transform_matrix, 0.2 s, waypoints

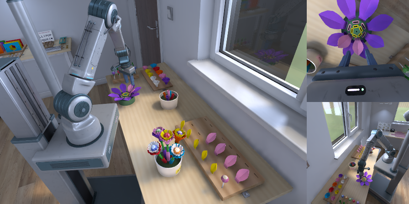R 212 477 93, 5 7 -100, -75 66 1, 45. Base. Camera 410 -601 704, -4 81 -59, 100 -1 -9
matrix: -0.662 -0.748 0.048 0.212 -0.745 0.664 0.065 0.477 -0.081 0.007 -0.997 0.093; gripper: 0.045
base: 0.000 0.000 0.000

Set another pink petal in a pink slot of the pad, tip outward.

matrix: -0.675 -0.736 0.050 0.224 -0.734 0.677 0.064 0.465 -0.081 0.007 -0.997 0.100
